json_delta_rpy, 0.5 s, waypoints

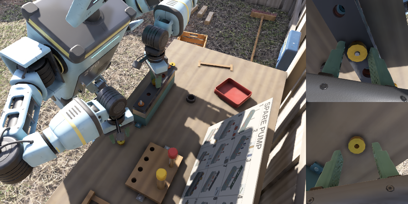R 386 -222 45, 0 0 -100, -46 -89 0, 48. L 387 30 125, 1 0 -100, -84 54 0, 38. Base. Camera 735 -527 784, -35 53 -77, 84 54 -1

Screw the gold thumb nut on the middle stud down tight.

{"right": {"rotation": {"roll": 0.0, "pitch": -0.1, "yaw": -0.9}}, "left": {"position": {"x": -0.1, "y": 0.0, "z": -0.6}, "grip": 0.00}, "base": {"forward": -0.8, "left": 0.3, "turn_left": 0.0}}
